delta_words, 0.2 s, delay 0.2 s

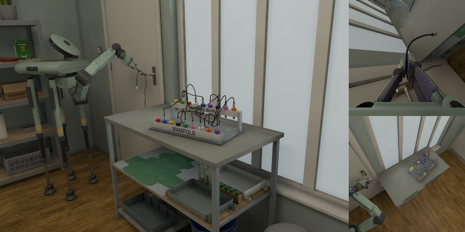R -282 239 2139, 69 63 -36, -68 74 -1, 3. Base. Camera 1313, -1 27 96, 100 4 0

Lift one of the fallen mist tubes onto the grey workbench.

R right 43 up 86 near 50 tipaway 1 cw 5 tipright 18 close 3 B500500500
